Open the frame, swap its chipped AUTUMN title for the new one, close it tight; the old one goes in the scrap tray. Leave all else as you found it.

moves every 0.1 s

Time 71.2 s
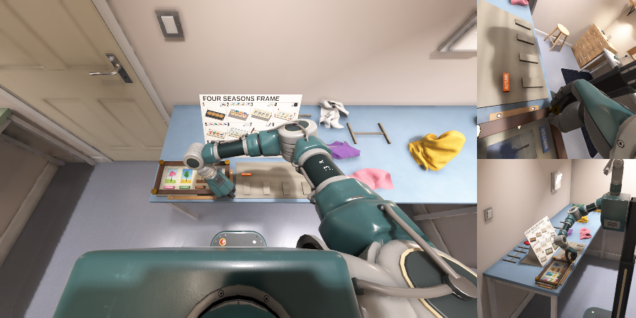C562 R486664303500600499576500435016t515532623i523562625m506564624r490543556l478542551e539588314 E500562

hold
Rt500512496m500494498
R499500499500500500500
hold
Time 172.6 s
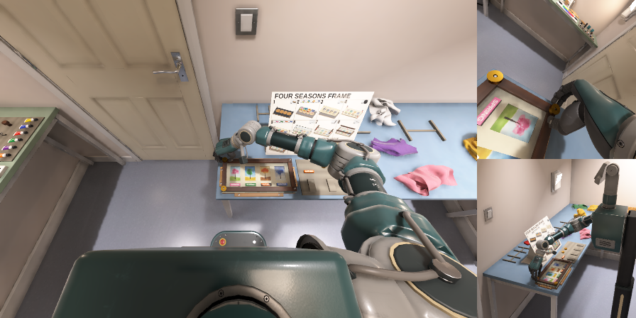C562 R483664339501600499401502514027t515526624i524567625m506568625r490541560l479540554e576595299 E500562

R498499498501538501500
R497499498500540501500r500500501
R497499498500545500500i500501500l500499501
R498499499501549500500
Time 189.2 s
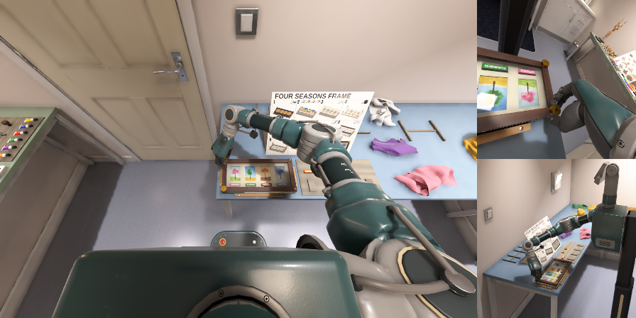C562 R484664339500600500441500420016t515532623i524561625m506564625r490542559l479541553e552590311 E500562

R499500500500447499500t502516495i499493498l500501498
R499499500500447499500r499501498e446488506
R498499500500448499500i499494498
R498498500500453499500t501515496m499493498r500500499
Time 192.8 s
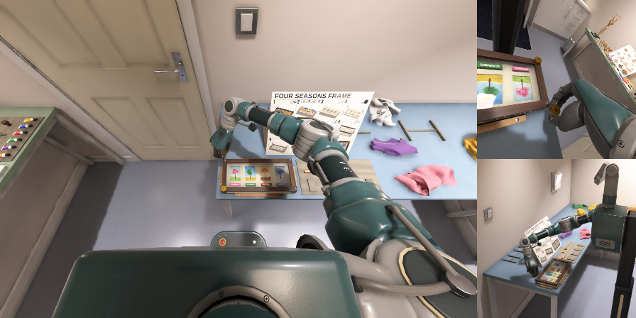C562 R482659345501600499431500428016t515532624i524562625m506564625r489543556l478541551e550588312 E500562

R498499504501538501500e535505490
R498499504501538501500e533502490
R498499505501538501500e530502490
R498500504501537500500e526501490
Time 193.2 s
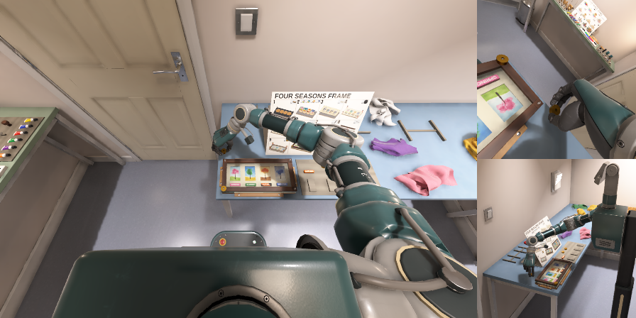C562 R482659348501600499403501477016t515532624i524562625m506564625r489543556l478541551e564590308 E500562

R497500503501537500500e523499491
R497499504501538501500
R497499504500537501500
R497499504500536501500e507514488
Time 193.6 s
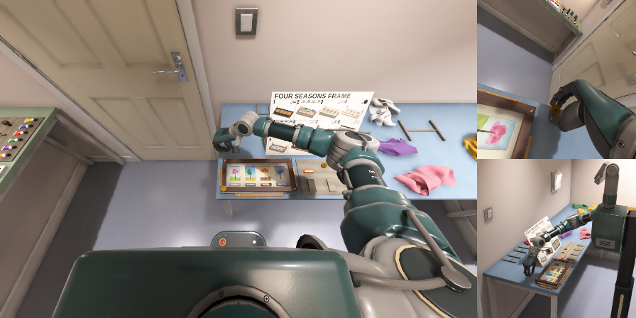C562 R481659351501600500405501532016t515532624i524561625m506564625r489543556l478541551e572590305 E500562

R497500504500537500500e501524484
R497500505500539500500
R497499506501539500500
R498500505501539500500
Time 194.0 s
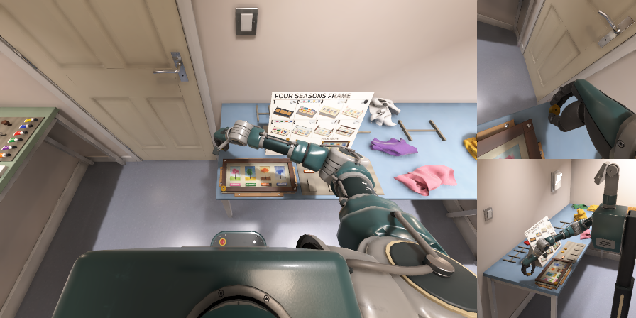C562 R481659353500600500438500578016t515532624i524561625m506564625r489543556l478541551e571600298 E500562

R497501504501538500500
R498501504500538499500e473520493
R498502504500536499500e471516496
R498505504500530499500e472513496
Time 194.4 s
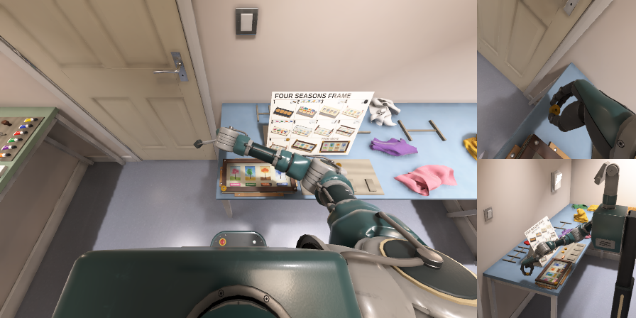C562 R480660356500600500487500599016t515532624i524561625m506564625r489543556l478541551e560609295 E500562

R499515503500519499500e479510496
R499523502500509499500
R499528501
R499526500e495501499
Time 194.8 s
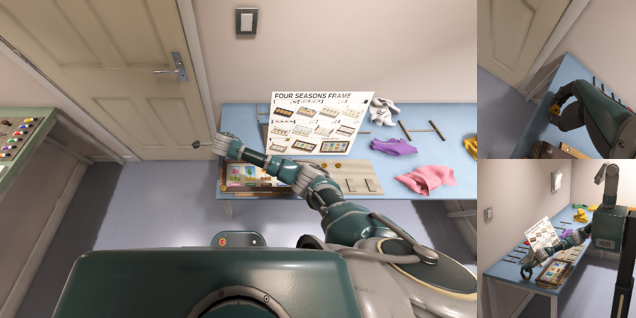C562 R480668357500600500500500600016t515532624i524561625m506564625r489543556l478541551e554613292 E500562

R499519499500500500500e498499501
R499510499e498500501
R499505498
hold
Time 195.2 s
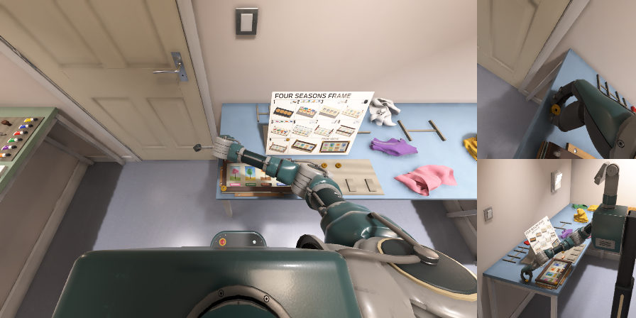C562 R480674357500600500500500600015t515532624i524562625m506564625r489543556l478541551e553613293 E500562

Rt500511496i499496499
R499501499t499507498i499498500m500494498
hold
Rt500508498i499497499
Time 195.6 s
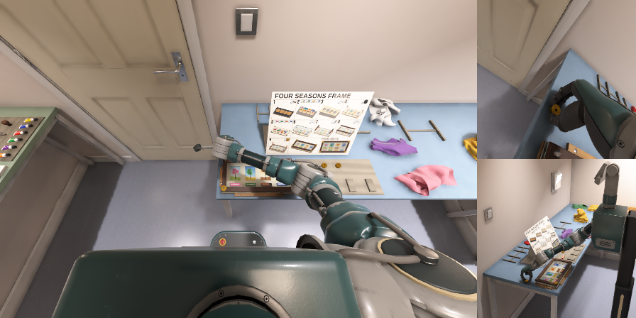C562 R480674357500600500500500600016t515532624i524562625m506565625r489543556l478541551e553613293 E500562

Rt500510497i499496499m500493497
Rt500511497m500492497
Rt500508498i500497499m500495498
Rt500502500i500499500m500499500
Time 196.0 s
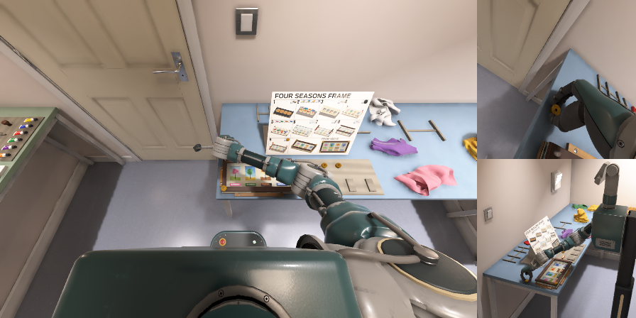C562 R480674357500600500500500600016t515532624i524562625m506565625r489543556l478541551e553613293 E500562

Rt500499500i500501500m500501500
Rt500498500i500502500m500501500
Rt500497500i500502500m500502500
Rt500497500i500503500m500503500
Rt500495500i500505500m500505500
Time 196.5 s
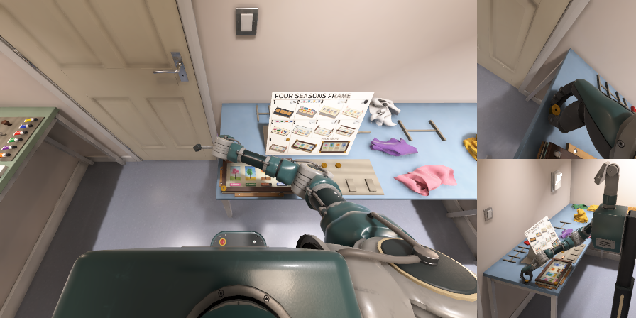C562 R480674357500600500500500600020t515530624i524564625m506567625r489543556l478541551e553613293 E500562

Rt500495500i500505500
Rt500495500i500504500m500504500
Rt500496500i500503500
hold
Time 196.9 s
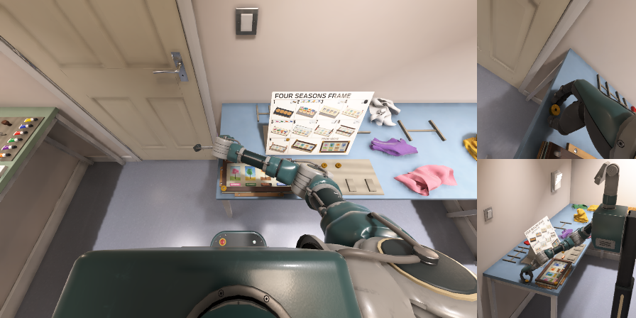C562 R480674357500600500500500600029t515526624i524568625m506571625r489543556l478541551e553613293 E500562

Rt500496501i500502500r500499502l500499502
Rt500500501i499500500m500499500r501497510l501498508
R499500499t501506499i500497499m500497499r500497508l501498507
R499498499t501511498i500494499m500494499r500499502l501500502
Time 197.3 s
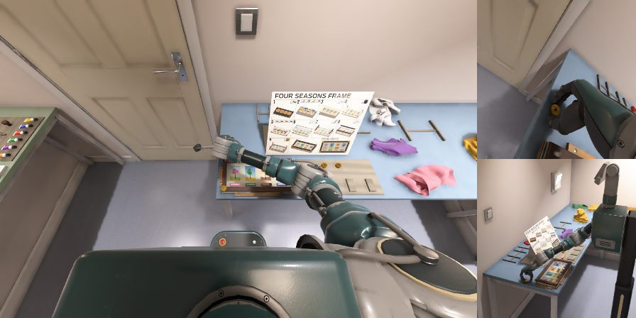C562 R480674357500600500500500600029t515525624i523569625m506571625r490540564l479539557e553613293 E500562

R499494499t501512497i500494499m500494498r500500497l501500498
R500489499t499495501i500502501m500500501r500500499l501500500
R500488499t499491502r500500504l500499503
R499490499l500499503
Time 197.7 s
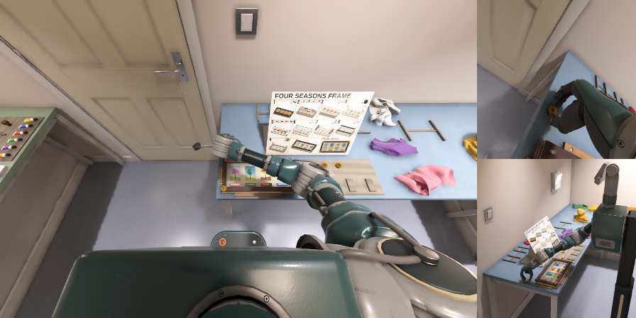C562 R480671357500600500499500600024t515528624i523567625m506568625r490540563l479539557e554612293 E500562

R499494500r500500502l500500502
Rt500499500r500500501
hold
R499499499
hold
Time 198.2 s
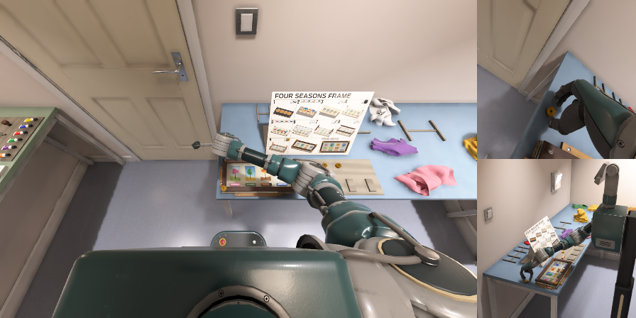C562 R480669357500600500500500600029t515525624i523568625m506569625r490540566l479539559e554612293 E500562

hold
R499492499t500499500i500502500m500501500
R499483498
R500477493i500501500
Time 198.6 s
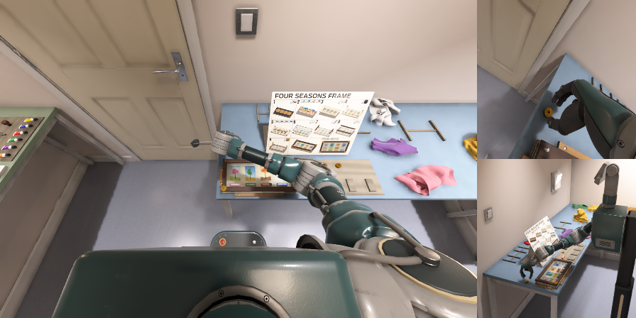C562 R480664356500600500500500600031t515524624i523570625m506569625r490540566l479539559e555611294 E500562

R501477486
R501485471e512501495
R501494457500500500500e513506488
R502499449e513511482
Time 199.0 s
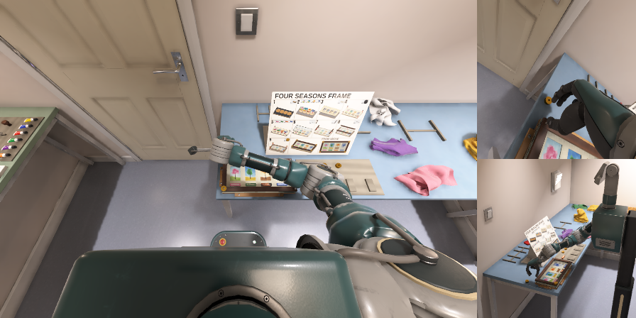C562 R481659342500600500499500600031t515524624i523570625m506570625r490540566l479539559e560612291 E500562

R502501445e512512480
R502501444500500500500e510512479
R502501444e508511479
R501501447e506511480
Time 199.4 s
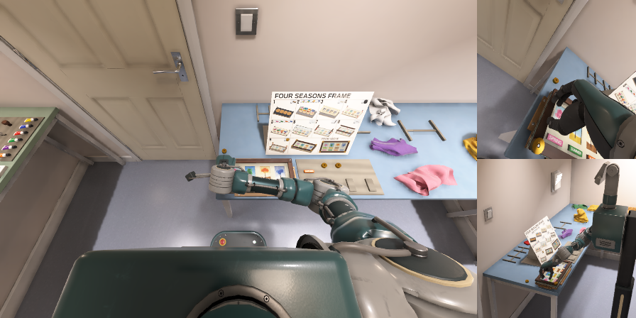C562 R482659319500600501499499600031t515524624i523570625m506570625r490540566l479539559e564617282 E500562

R501501452e503510481
R501500464e502507486
R500500476
R500501488
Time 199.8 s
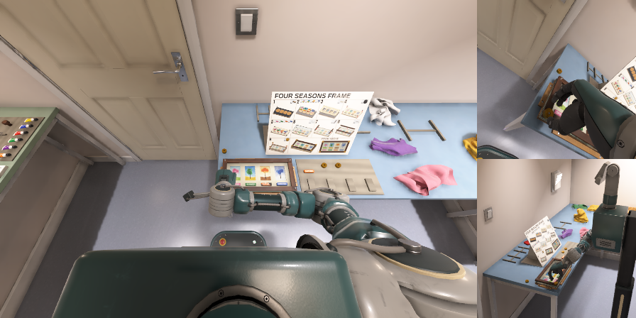C562 R483659305500600501499499600031t515524624i523570625m506570625r490540566l479539559e566621276 E500562

hold
R499500498
hold
hold
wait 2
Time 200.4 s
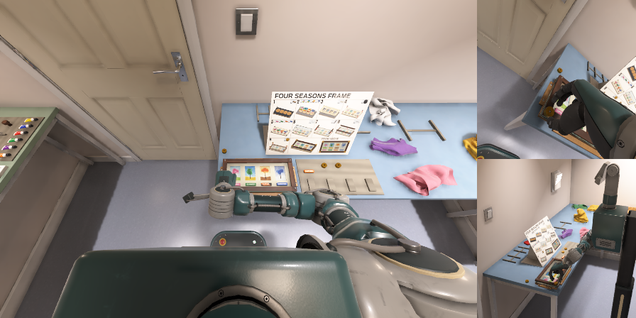C562 R483659304500600500499500600031t515524624i523570625m506570625r490540566l479539559e566621275 E500562

R496499499500500501500e498503495
R491497499500499502500e494509486
R489496498500498503500e491514476
R489495498e488517467
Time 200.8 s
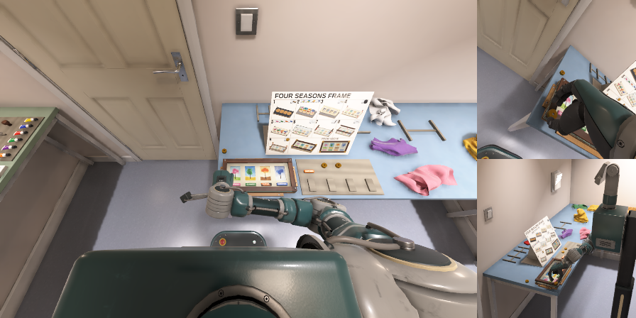C562 R479658304497600500497500600031t515524624i523570625m506570625r490540566l479539559e563625270 E500562

R493496499501499502500e486517459
R498499501502500501500e486516455
R505501501501501499500e486513455
R509503501500502497500e487509459
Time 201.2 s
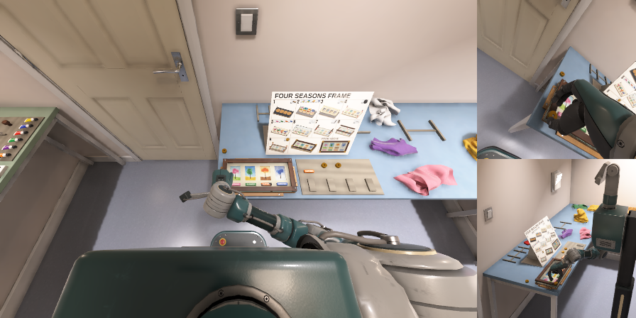C562 R479657305496600500497500600031t515524624i523570625m506570625r490540566l479539559e557631251 E500562

R510505500500502497500e489505466
R508505499501501497500e493503476
R505503499501501498500e497502487
hold
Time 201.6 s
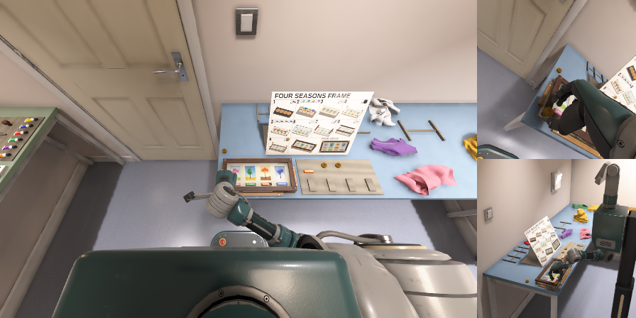C562 R483659305500600500499500600031t515524624i523570625m506570625r490540566l479539559e554633241 E500562

hold
hold
hold
R497504499
R496508499499500500500
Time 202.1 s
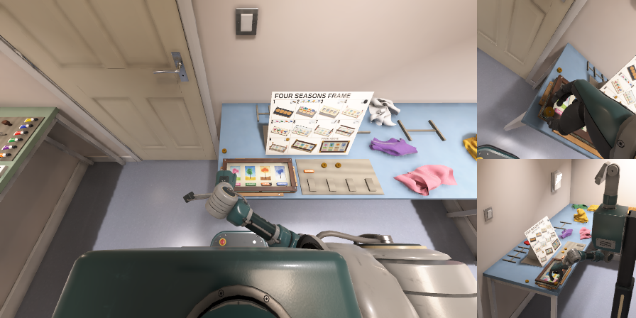C562 R482660305500600500500500600031t515524624i523570625m506570625r490540566l479539559e553633241 E500562

R496509499
R498509499
R499508498
R499507499
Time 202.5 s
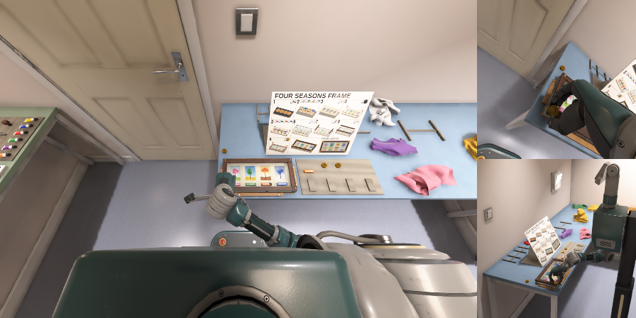C562 R482664304500600499500501600031t515524624i523570625m506570625r490540566l479539559e553633240 E500562

R499504499
R499502499
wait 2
R500500499t500505500i500495500m500495500
R500499499500499500500
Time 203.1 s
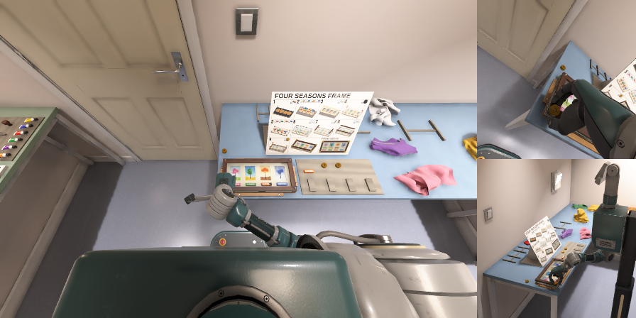C562 R482665304500600500500500600029t515525624i523569625m506569625r490540566l479539559e554633239 E500562

R500499500500498500500i500495500m500495500
R499499500500497500500t500504500i500496500m500499500
R499499499500494500500t500502500i500499500m500498500
R499500499500489500500t501509498i500496499m500495498r500500498l500500499
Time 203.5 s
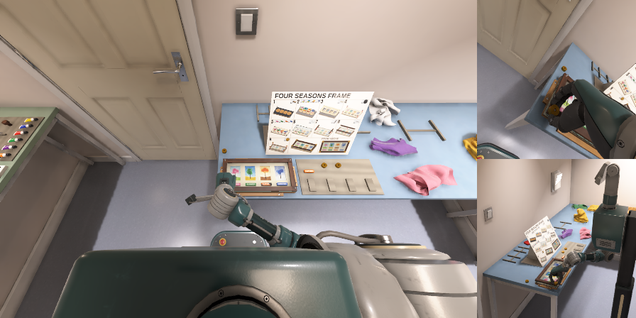C562 R482665304500600499494501600020t515529624i524564626m506566626r490540566l479539559e556633240 E500562

R499500499501480500500t502516495i499492497m500491496r500500497l500500497
R499500499501470500500t502520492i498490496m499490495l501500497
R499499499500460500500t501519493r500500497e544482535
R499499499500452499500t501522492i498488496m500488495r500500497l501501498
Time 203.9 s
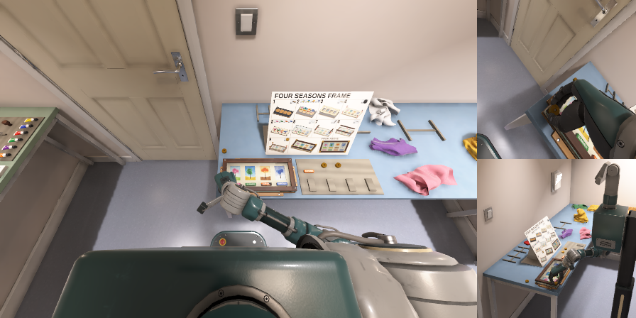C562 R482665304500600500453500588016t516532623i523563625m505564625r490540563l479539556e569628250 E500562

R499499499500449500500l500500498
R499499498500448500500r500500497l500500498
R499500498500448500500t501523492l500500498
R499500499499448500500
